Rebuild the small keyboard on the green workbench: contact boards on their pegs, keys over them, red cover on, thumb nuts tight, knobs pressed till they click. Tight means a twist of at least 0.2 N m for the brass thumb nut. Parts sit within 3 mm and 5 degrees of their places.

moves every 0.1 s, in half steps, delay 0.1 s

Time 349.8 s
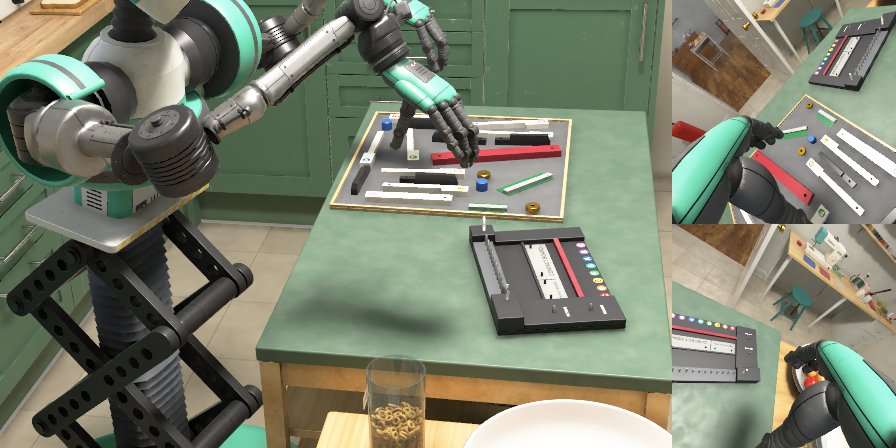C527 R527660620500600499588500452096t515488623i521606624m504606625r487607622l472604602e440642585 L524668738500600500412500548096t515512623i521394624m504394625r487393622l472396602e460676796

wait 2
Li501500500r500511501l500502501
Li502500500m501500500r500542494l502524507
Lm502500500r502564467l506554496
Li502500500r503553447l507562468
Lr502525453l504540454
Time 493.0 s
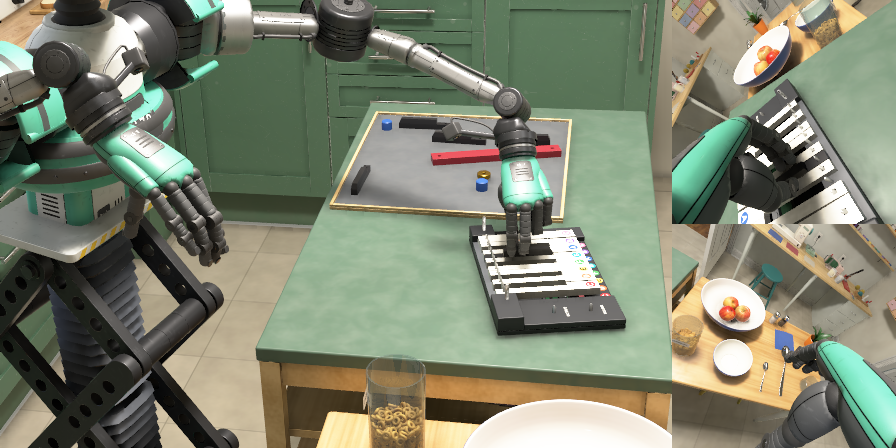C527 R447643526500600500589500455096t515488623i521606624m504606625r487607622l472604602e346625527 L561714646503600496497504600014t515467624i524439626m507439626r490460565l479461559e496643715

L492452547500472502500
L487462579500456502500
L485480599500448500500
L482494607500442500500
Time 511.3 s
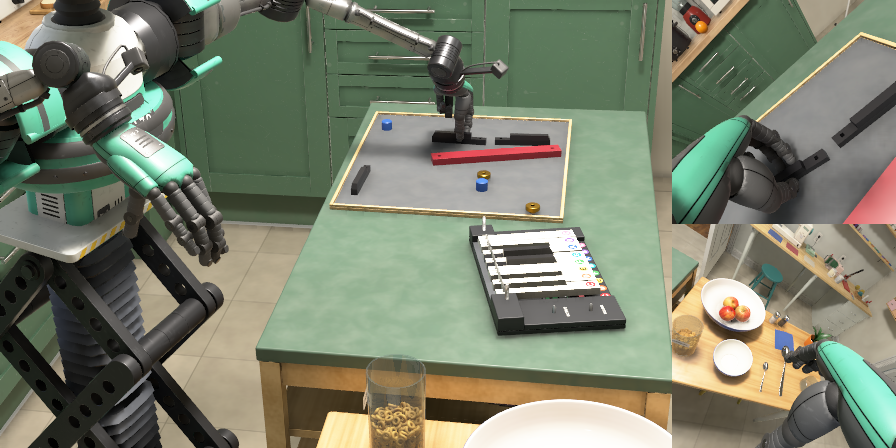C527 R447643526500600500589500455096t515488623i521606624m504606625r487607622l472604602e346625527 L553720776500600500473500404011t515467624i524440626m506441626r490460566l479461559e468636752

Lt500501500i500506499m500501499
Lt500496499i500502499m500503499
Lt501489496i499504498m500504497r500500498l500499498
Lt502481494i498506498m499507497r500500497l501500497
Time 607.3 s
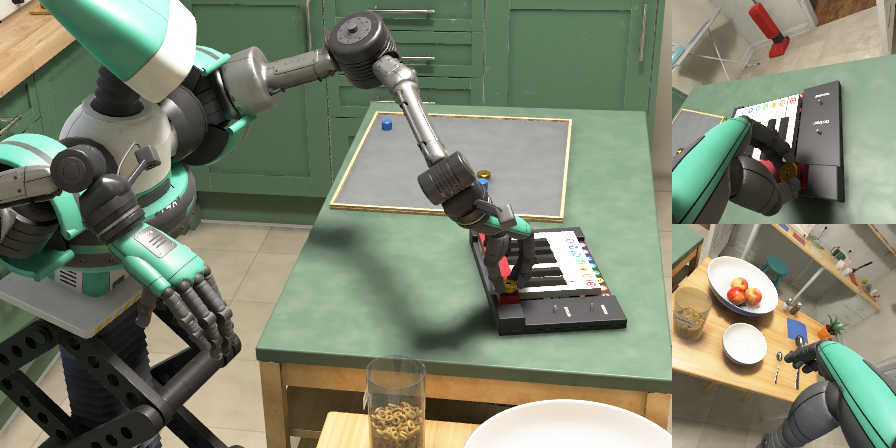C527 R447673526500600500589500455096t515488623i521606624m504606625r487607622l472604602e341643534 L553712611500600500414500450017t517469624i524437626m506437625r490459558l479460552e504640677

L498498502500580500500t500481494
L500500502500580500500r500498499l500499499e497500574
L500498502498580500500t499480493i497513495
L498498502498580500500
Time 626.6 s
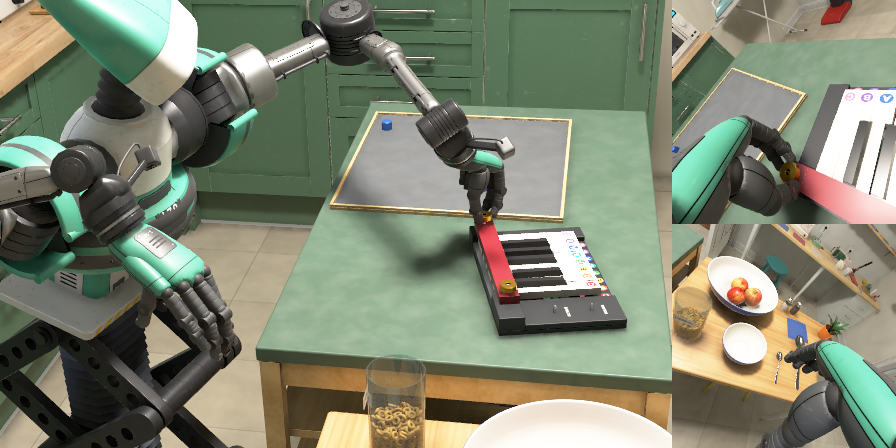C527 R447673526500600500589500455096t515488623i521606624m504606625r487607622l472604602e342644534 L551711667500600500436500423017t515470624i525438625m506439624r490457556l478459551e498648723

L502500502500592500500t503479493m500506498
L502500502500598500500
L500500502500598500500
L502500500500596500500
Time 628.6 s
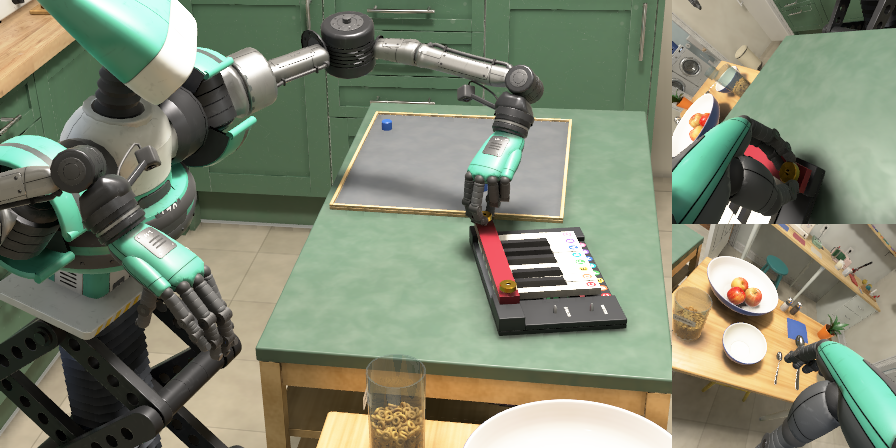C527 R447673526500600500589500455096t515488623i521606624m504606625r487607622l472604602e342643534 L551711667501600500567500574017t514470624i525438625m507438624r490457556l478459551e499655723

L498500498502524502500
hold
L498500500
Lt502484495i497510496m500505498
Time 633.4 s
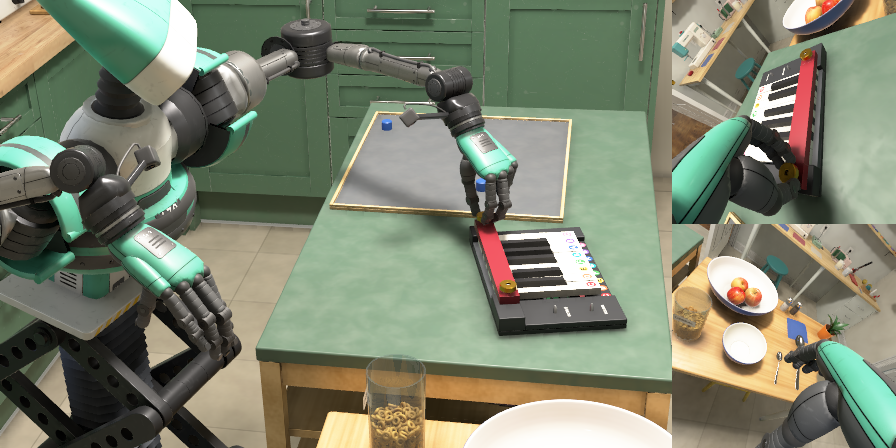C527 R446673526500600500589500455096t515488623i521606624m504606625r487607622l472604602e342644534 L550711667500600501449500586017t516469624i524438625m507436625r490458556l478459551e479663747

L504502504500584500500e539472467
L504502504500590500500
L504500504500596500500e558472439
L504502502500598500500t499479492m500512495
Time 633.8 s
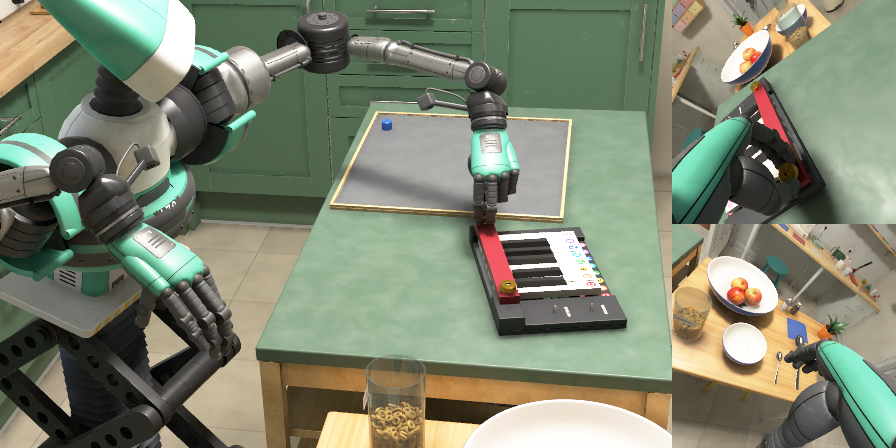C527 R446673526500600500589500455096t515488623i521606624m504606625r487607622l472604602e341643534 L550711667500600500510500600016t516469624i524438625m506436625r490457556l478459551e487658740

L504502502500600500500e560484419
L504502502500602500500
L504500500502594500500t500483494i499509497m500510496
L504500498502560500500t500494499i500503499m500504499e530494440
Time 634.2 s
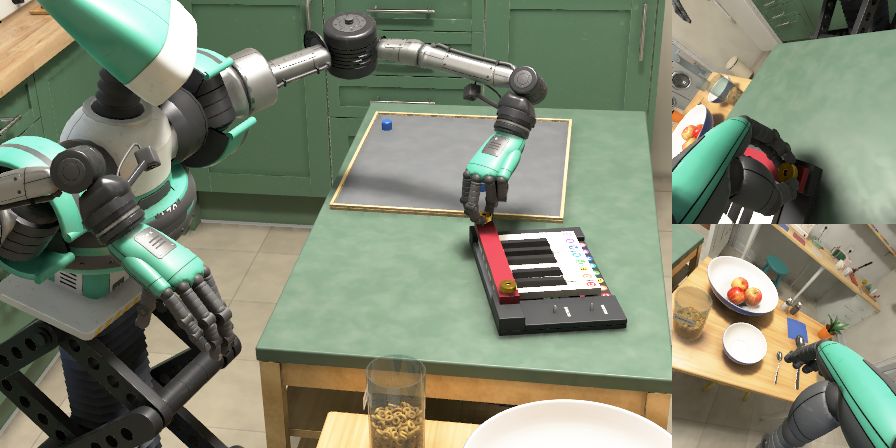C527 R446673526500600500589500455096t515488623i521606624m504606625r487607622l472604602e342644534 L551711668500600499573500568016t515469624i524439625m506436625r490457556l478459551e499654724

L502500500502518500500t500501500i500499500m499500500
L500500500500484500500t500501500i499498500m499499500
L500500502500458500500t500502500i499498500m500498500
L502498502500426500500t500502500i500498500m500498500e464498565
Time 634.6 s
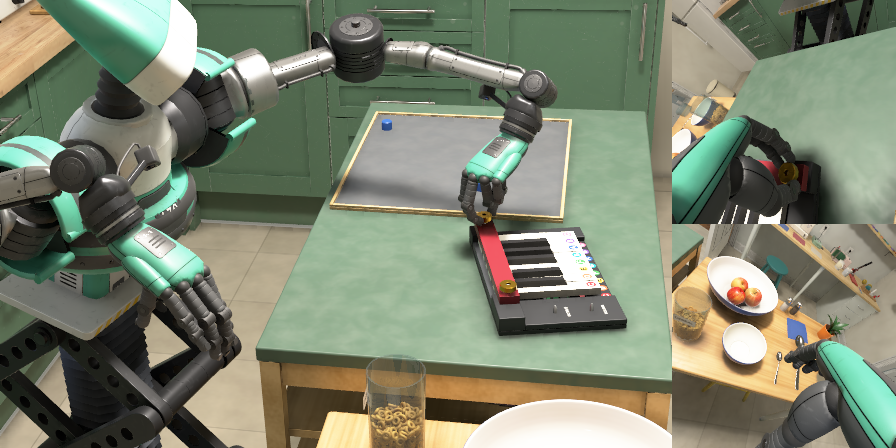C527 R446673526500600500589500455096t515488623i521606624m504606625r487607622l472604602e342644534 L551711668500600500578500562020t515471624i524437625m506435625r490457556l478459551e502654718

L500496502500398500500t500503500i500496500m500496500
L498494502498384500500m500497499
L498496500498384500500m500498500
L500496498498394498500t500501500i500498500r500502502l500501501
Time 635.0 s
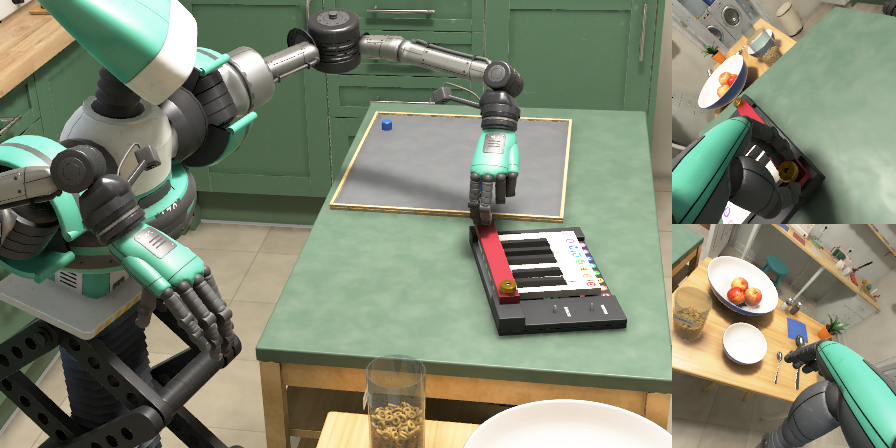C527 R447673526500600500589500455096t515488623i521606624m504606625r487607622l472604602e342643534 L551711668500600501516499599027t515474624i524433625m506430625r490457556l478459551e492655734

L500496498498404498500t500501500r500501504l500501503
L498498498498412498500m500501500r500501503l500501503
L498498498498416498500t500501500r500501506l501501506
L500498498498420500500
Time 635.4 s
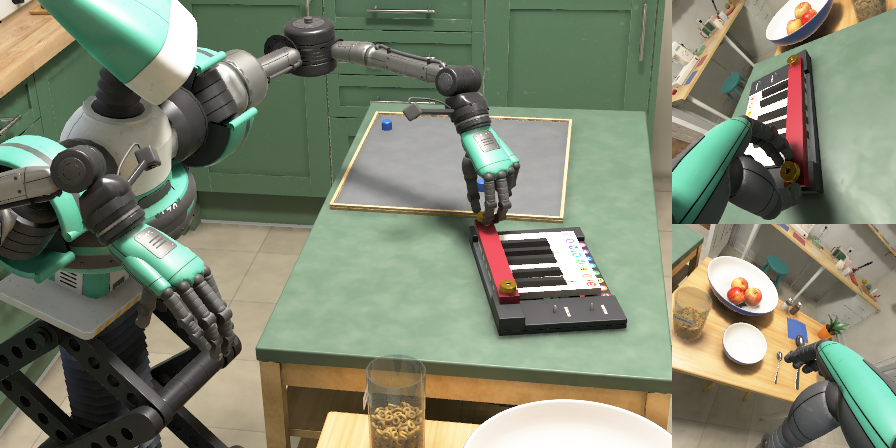C527 R447673526500600500589500455096t515488623i521606624m504606625r487607622l472604602e342643534 L551711667500600501449499586028t515474624i524431625m506431625r490458559l478460553e480661746

L500498498498420500500r499500504l500500503
L500500498500418500500r500500502l500500502
L500500498500414500500r500500502l500500502
L500500498500408500500
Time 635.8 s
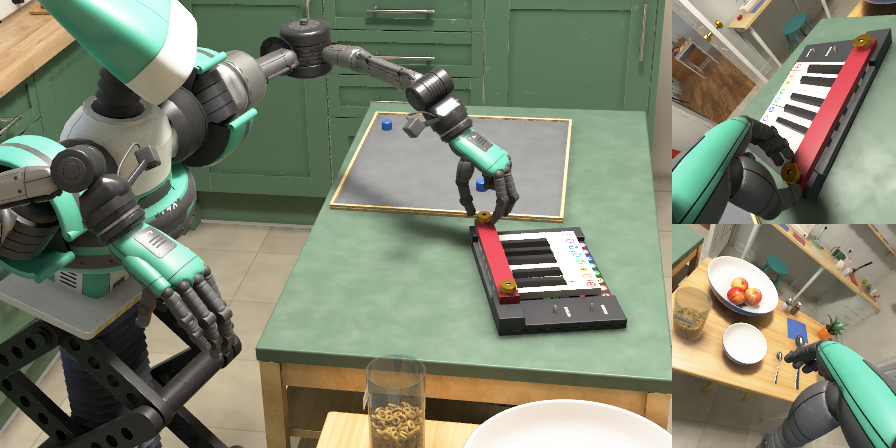C527 R447673526500600500589500455096t515488623i521606624m504606625r487607622l472604602e342643534 L551711667500600500410500543029t515475624i524431625m506431625r490459564l478460558e478663747

L500500498500400500500e552464457
L500500498502392500500r500501501
Re500498502 L502498498502386500500t500499501i500502501m500503500e570446418
L500502498502382502500t500497500i500504500m500505500
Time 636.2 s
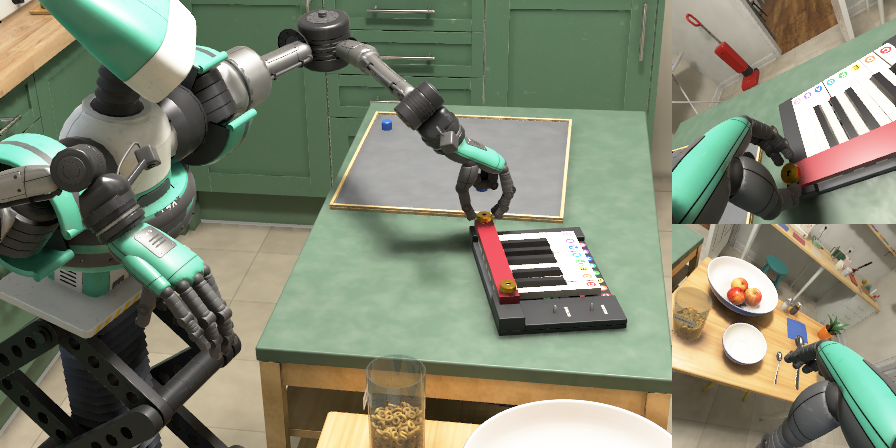C527 R446673526500600500589500455096t515488623i521606624m504606625r487607622l472604602e341643534 L551711667500600499405500470029t515475624i524431625m506431625r490459565l479461559e487656739

L502500500502388502500t500496500i500505500m500505500
L500504500502428502500t500495500i500506500m500505500
L498504500m500501500e513492471
L496502502502494502500t500496499i499502499m500504498e503490490
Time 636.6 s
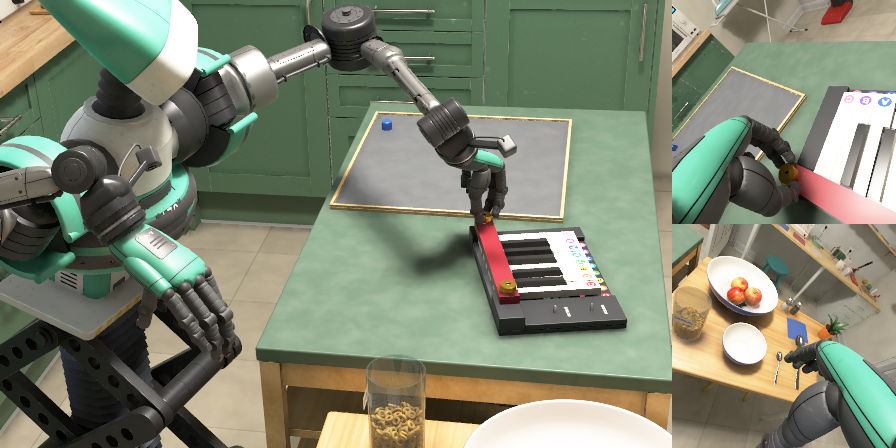C527 R447673526500600500589500455096t515488623i521606624m504606625r487607622l472604602e342643534 L551711667501600499441500419021t515472624i524437626m506435626r490460566l479460559e498650723

Lt501484495i498507497m500510496r500500498l500500498e502498496
Lt502475491i498512495m500514494r500500497
L500500500t503473489i498514495m499515494l501500497
L500500500500504500500t502480493i498510497m499511496r500500497
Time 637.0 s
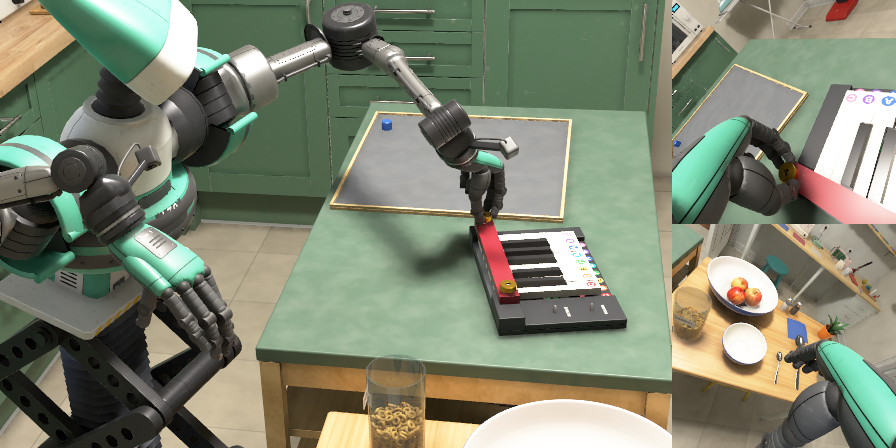C527 R447673526500600500589500455096t515488623i521606624m504606625r487607622l472604602e341643534 L551711667500600500442500418017t515469624i524438625m506436625r490460564l478460558e499650722

L500500500500526500500i498509497r500500497l501499498
L500498500500550500500t502482494l500500498
L500498502500574500500t501482494m501510496r500500497l500500498e463516559
L500500502500590500500t500483494l500500498
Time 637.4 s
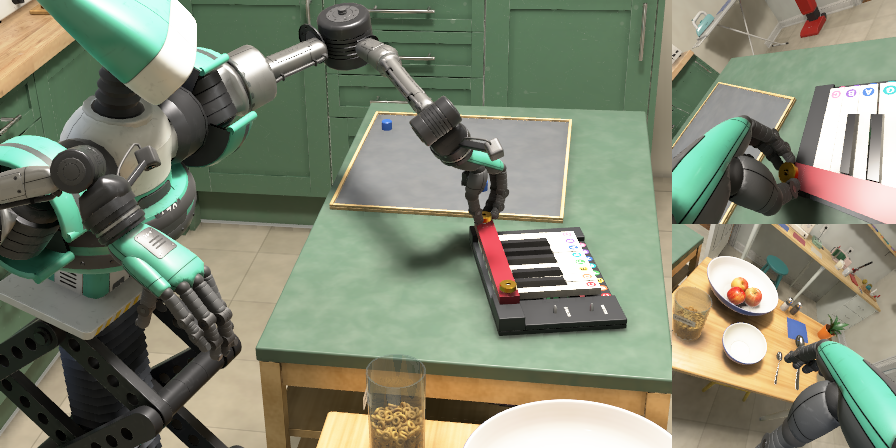C527 R447673526500600500589500455096t515488623i521606624m504606625r487607622l472604602e342643534 L551711667500600500424500435017t516469624i524438625m505437625r490460561l479460555e497651726

L498500502500598500500t500482494r500499497l500499498
L498498502500600498500t500479493i498510497l500499498
L500500502500596498500t500477491i498511496m499512495l500499498
L500500502498592500500t500476491r499499498
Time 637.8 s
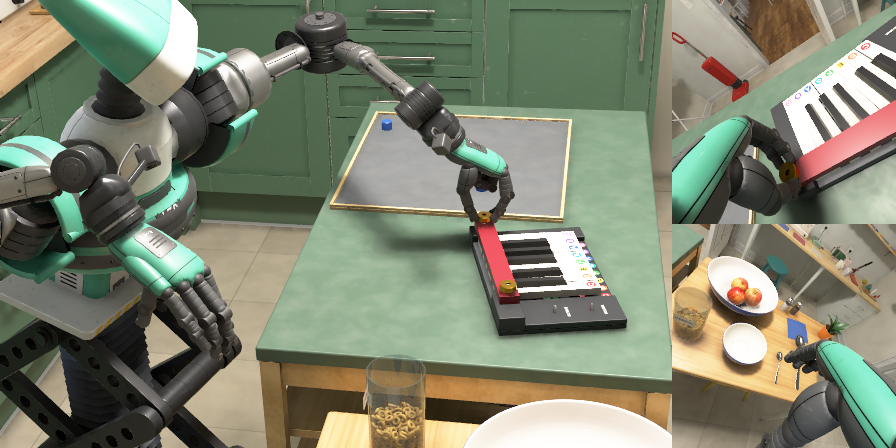C527 R447673526500600500589500455096t515488623i521606624m504606625r487607622l472604602e342643534 L551711667500600501400500501017t517469624i524438625m506437625r491459558l479459552e486658741

L500498502498586500500l500499499
L500498504498580500500r499499499
L502500504500576500500
L502500502500574500500t499477491i498512496r500498499
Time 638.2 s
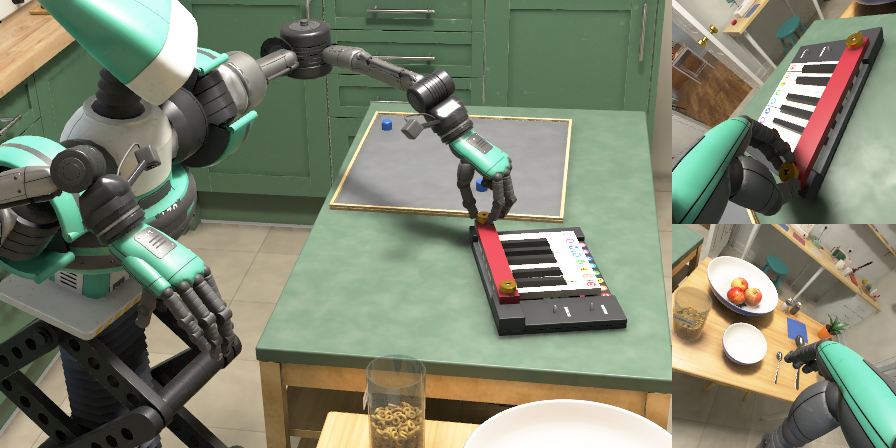C527 R447673526500600500589500455096t515488623i521606624m504606625r487607622l472604602e342643534 L551711667500600501419500559016t517469624i524438625m505437625r490458556l478458551e478663747

L502498502498574500500
L502500502498574502500
L502500502500578502500e532478475
L502500502500584500500t498479492i498511496
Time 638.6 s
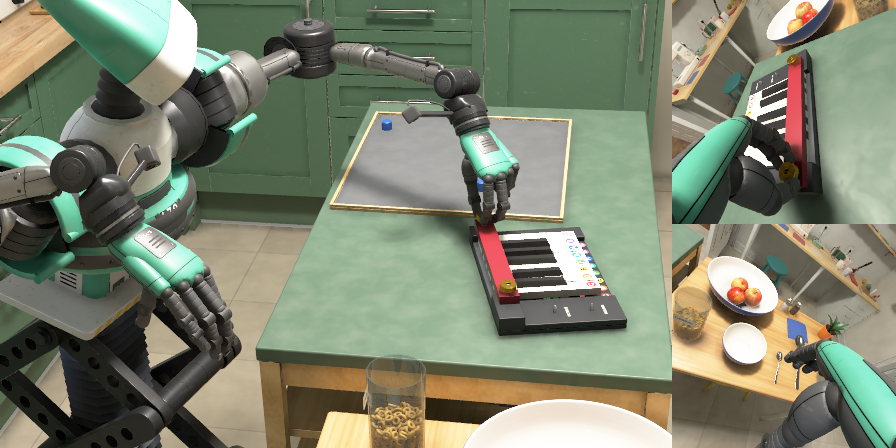C527 R446673526500600500589500455096t515488623i521606624m504606625r487607622l472604602e342643534 L551711667500600500462500592016t517468623i524438625m505437625r490457556l478458551e480662746

Re500496502 L502500502500590500500e551470452
Re502508498 L502500502500596502500
L504500502502598502500
L502500500502600502500
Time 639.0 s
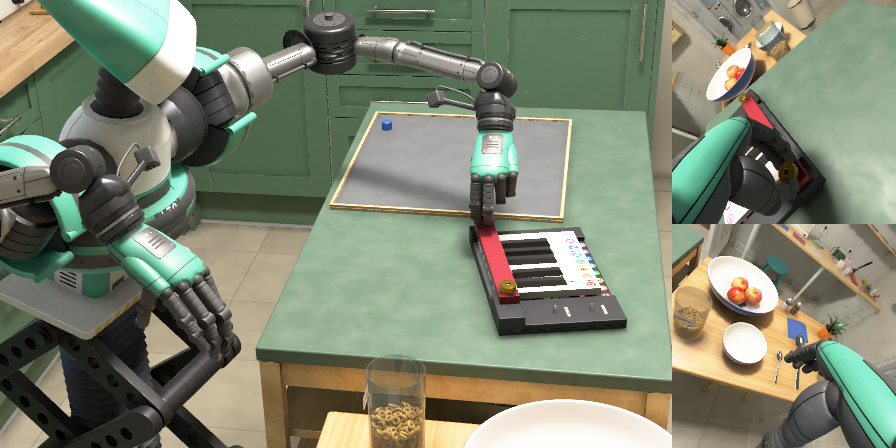C527 R446673526500600500589500455096t515488623i521606624m504606625r487607622l472604602e342643534 L551711668501600500536500593016t516468623i524438625m505436625r490457556l478458551e493656732

L502500500502600502500e559484407
L502500500500594502500t499484494i498509497m501509496
L502500498500560502500t500494499i499503500m500503499
L500500498502518500500t500501500i500499500m499500500
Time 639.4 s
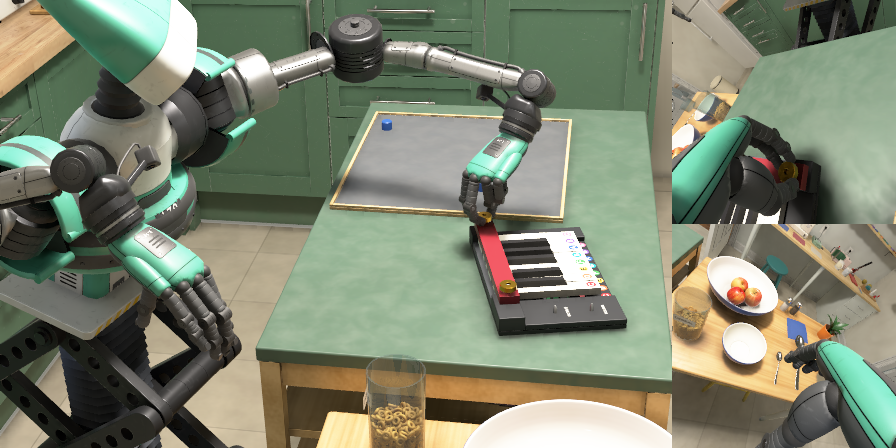C527 R447673526500600500589500455096t515488623i521606624m504606625r487607622l472604602e342643534 L551711668500600499582500557017t515469623i524438625m505436625r490457556l478458551e501654719

L500498500502482500500t500501500i500499500m499499500
L500498502502458500500t500501500i500498500m500498500
L500498500500424500500t500502500i500498500m500498500
L498496500500396500500t500503500i500496500m500497500e444504591
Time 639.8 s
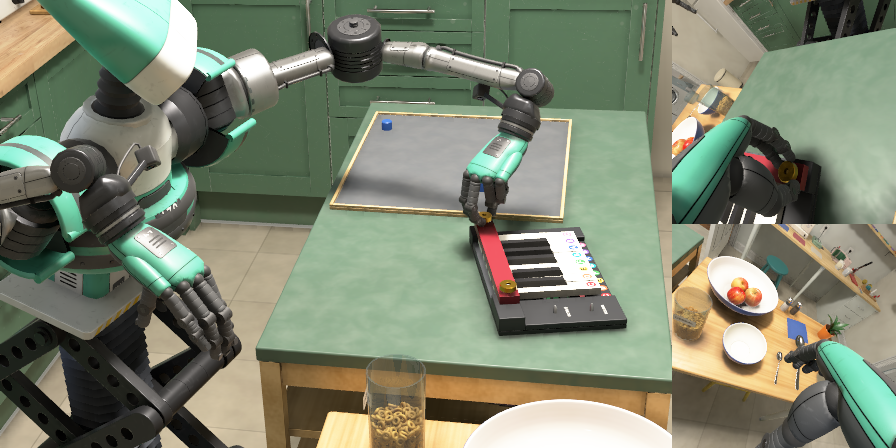C527 R447673526500600500589500455096t515488623i521606624m504606625r487607622l472604602e342643534 L551711668501600501570499571021t515471624i525435625m504434626r490457556l478458551e501655720

L498494502498386502500t500504500
L496494502498386500500t500502500
L498498500498394500500t500502500m501499500r500501502l500500502
L498498498496402500500l500500503
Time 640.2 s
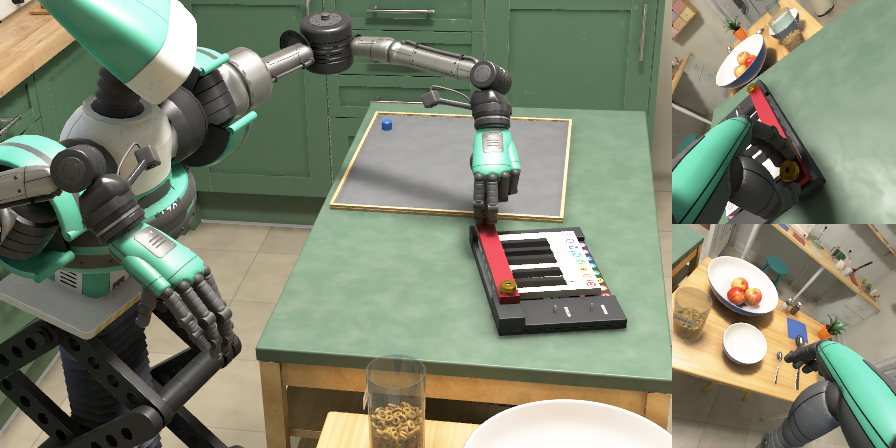C527 R446673526500600500589500455096t515488623i521606624m504606625r487607622l472604602e342643534 L551711668500600501496499600028t515474624i525432625m504431626r490457556l478458551e488657738

L498498498498410500500i499500500r500502506l501502505
L498498498498416498500i499499500r500501503l500501503
L500498498500420498500m501500499r500502506l501503504
L500500498500422500500r500501505
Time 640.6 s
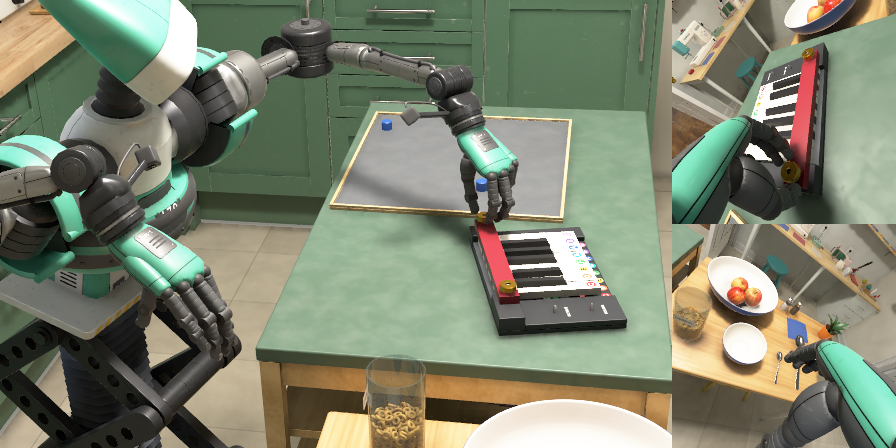C527 R447673526500600500589500455096t515488623i521606624m504606625r487607622l472604602e342643534 L551711667500600500437500577029t515475624i524431625m505431626r490459561l478460556e479662747

L500500498500418500500t500501501m501500500r500501505l501501503
L500500498500414500500r500500502
L500500498500408500500r500500501e534474475
L500500498500400500500l500500501
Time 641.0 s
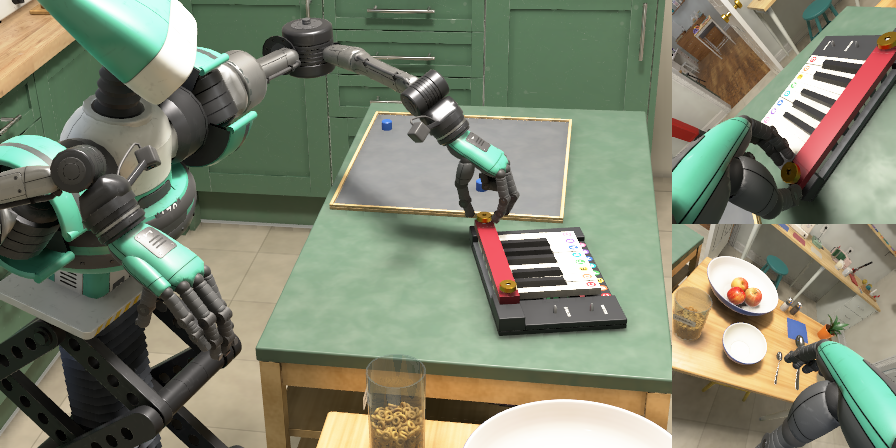C527 R447673526500600500589500455096t515488623i521606624m504606625r487607622l472604602e342643534 L551711667500600500404500527030t515476625i524431625m506431625r490460566l479461559e479662746

Re500498502 L500498498500392500500e562448435
L502502498502386502500t500496500i500502500m500503500
L504500500502382502500t500494500i500504500m500505500
L500502498502388502500t500494500i500504500m500505500e559464405
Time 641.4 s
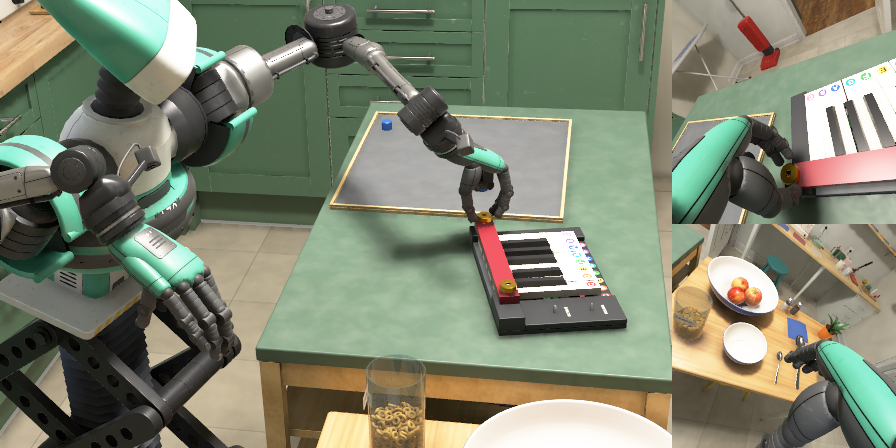C527 R447673526500600500589500455096t515488623i521606624m504606625r487607622l472604602e342643534 L551711667500600499413499450027t515474625i524431625m506432625r490460566l479461560e491653734

L498502500504428500500t500495500i500504500m500505500
L498502500504472502500t500500499i500504500m500501499
L498504502t501493498i500502499m500504498
Lt502481494i499507498m499510496r500499498l500499498
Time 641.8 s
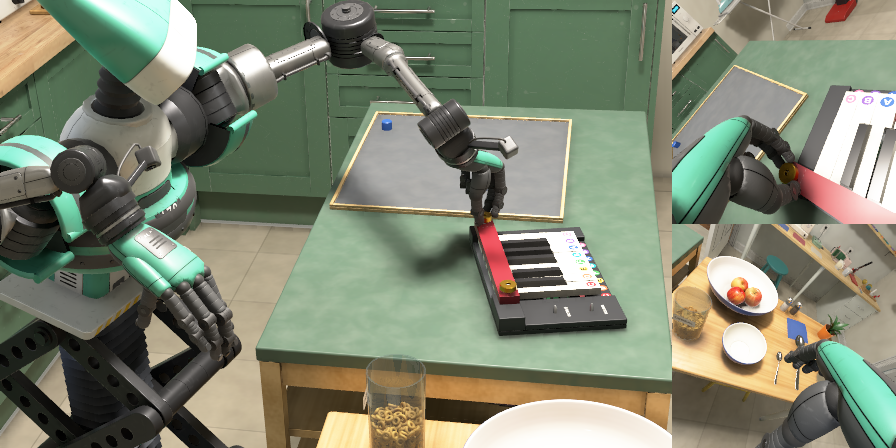C527 R447673526500600500589500455096t515488623i521606624m504606625r487607622l472604602e341643534 L551711667500600500442500419021t515472625i524436625m507435626r490460566l479461560e499649722

L500502500500500500500t502475492i498509497m499512496r500500497l501500497
L500500500m499512495l501499497
Lt501475491i499510497m500513495r500500497l501499497
L500500502500504500500t501479492i499509497m500512495r500500497
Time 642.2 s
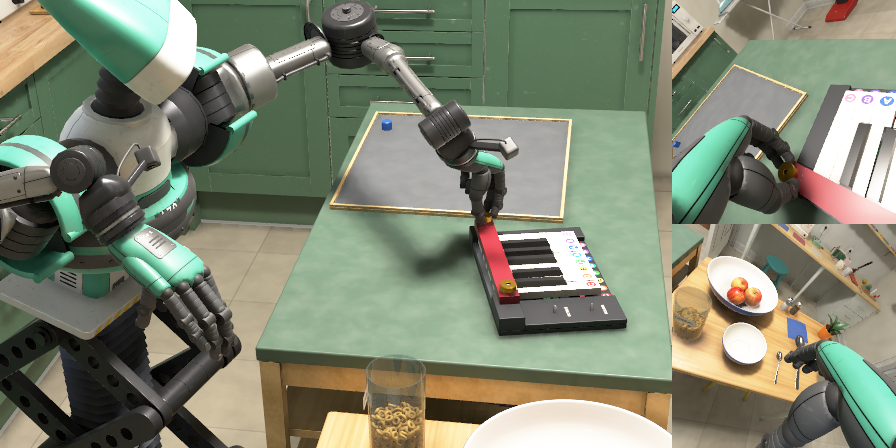C527 R446673526500600500589500455096t515488623i521606624m504606625r487607622l472604602e341643534 L551711667500600500442500419017t516469624i523437625m506436625r490460563l479460557e499649721

L500500502500524500500t500480493m500511496l500500498
L500500502500550500500i499507498r500500497l500500498
L500500502500574500500t500478492i499508497l500500498
L500500502500592500500t501476491i499509497m499512495r500499497l500499498
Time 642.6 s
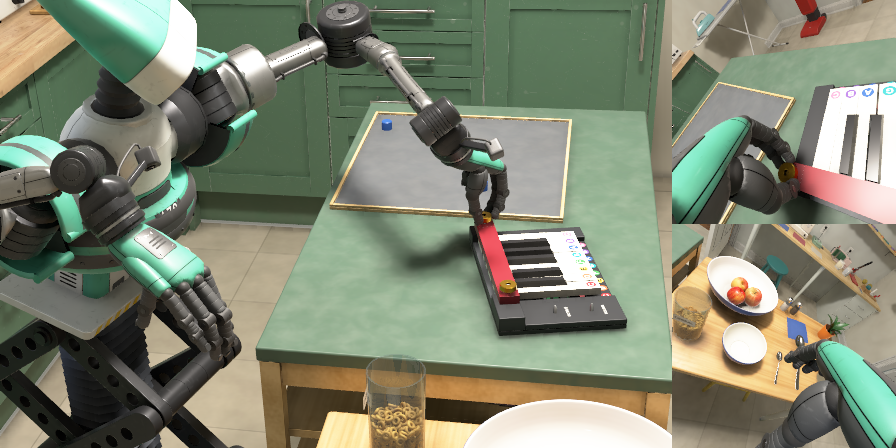C527 R446673526500600500589500455096t515488623i521606624m504606625r487607622l472604602e341643534 L551711667500600500419500442017t516469624i524437625m506436625r490460559l479460554e495651729

L500500504500600500500t501474490i498510497m499513494l500499498
L500500504500600498500t501475490i498509497r500499498
L500500504500596498500l500499498
L500500504500592498500
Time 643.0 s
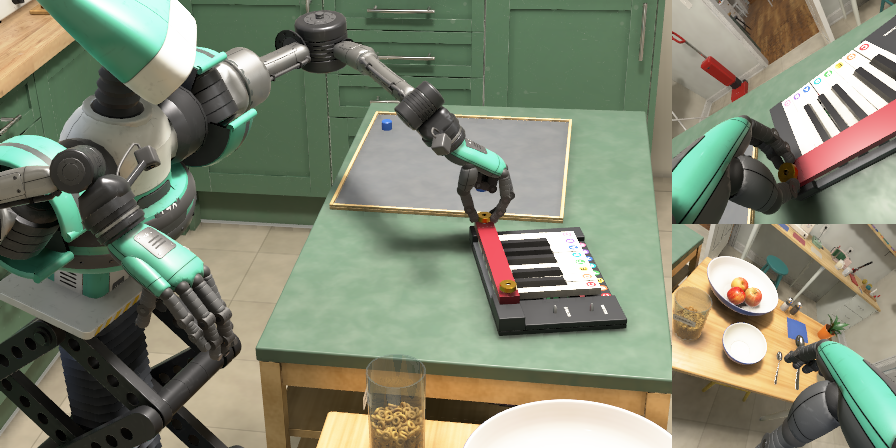C527 R446673526500600500589500455096t515488623i521606624m504606625r487607622l472604602e341643534 L550711666499600501400499510017t516469624i523437625m506436625r490459557l478459552e483660743

L502500504500586500500r499499499
L502500504498582500500
L504500504498576500500
L504500504498574500500
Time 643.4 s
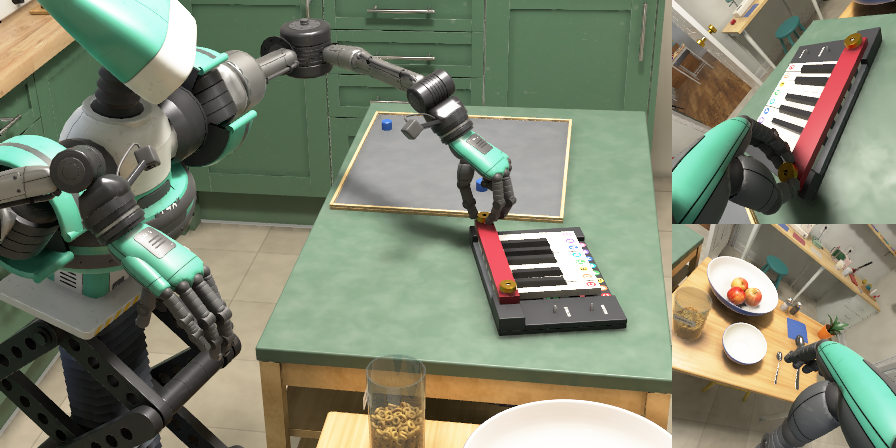C527 R446673526500600500589500455096t515488623i521606624m504606625r487607622l472604602e341643534 L550711667499600501420499559017t516468624i523437625m506436625r490458556l478458551e478663747

L504500504500574500500
L504500504500574500500t499476491i499510497m500513495r500499499
L504500502500578500500e530478477
Re502506498 L504500502498584500500
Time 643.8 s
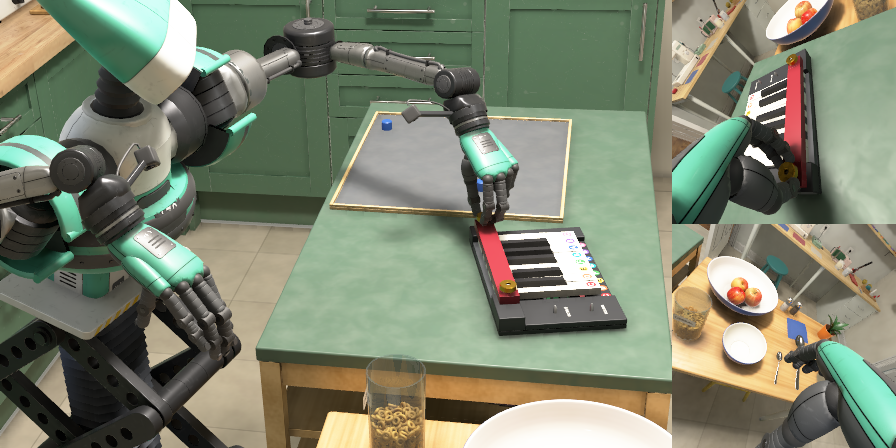C527 R446673526500600500589500455096t515488623i521606624m504606625r487607622l472604602e341643534 L550711667500600501462499592017t516468624i524437625m506436625r490458556l478458551e480662746

Re500508498 L504500502500590500500e551470452
L504502500500596500500t499477491
L506500501500600500500t499478492i498509497
L504500500500600502500e562484415
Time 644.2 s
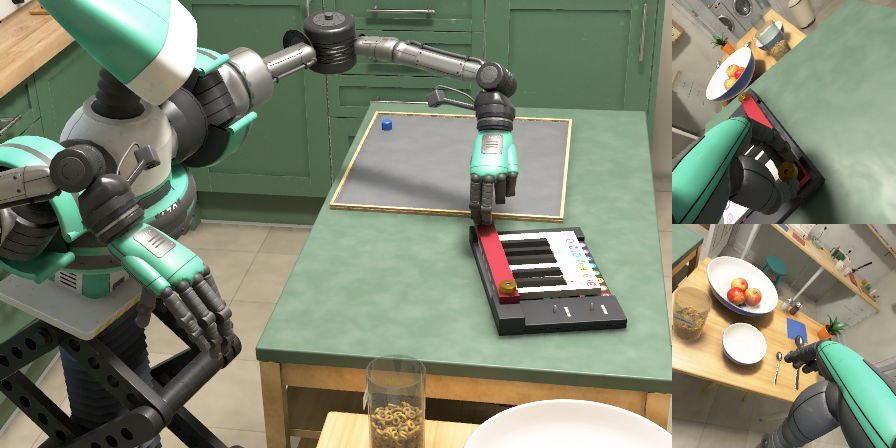C527 R446673526500600500589500455096t515488623i521606624m504606625r487607622l472604602e342643534 L551711668501600500527500596017t515468624i524437625m507435626r490457556l478458550e490657736

L504500498502600502500
L504502498502594500500t499484495i499507498m499510496e548492412
L502500496500560500500t500495499i500502500m500503499
L502500498500518500500t501500500i500499500m500499500
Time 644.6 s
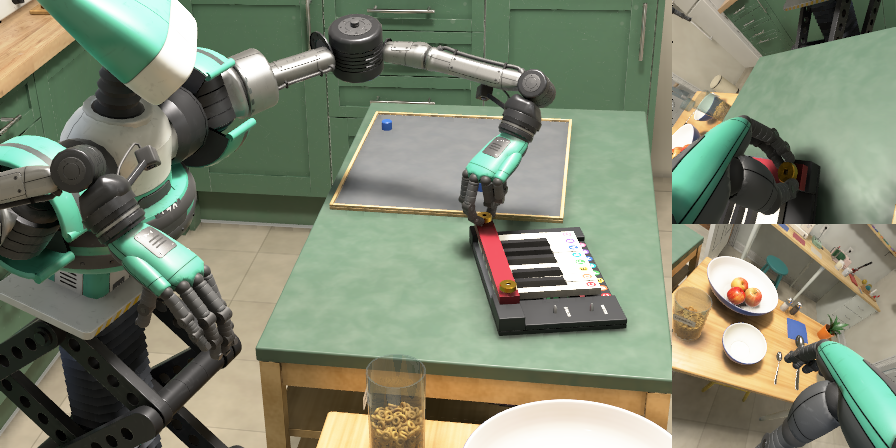C527 R447673526500600500589500455096t515488623i521606624m504606625r487607622l472604602e342643534 L551711668500600500582500558017t514469624i523437625m506435626r490457556l478458550e501654719

L500500498502484500500t500501500i500498500
L500500498502458500500t500501500i500498500m500498500
L500498500500424500500t500502500i500498500m500498500e466500565
L498496502498398500500t500504500i500496500m500496500
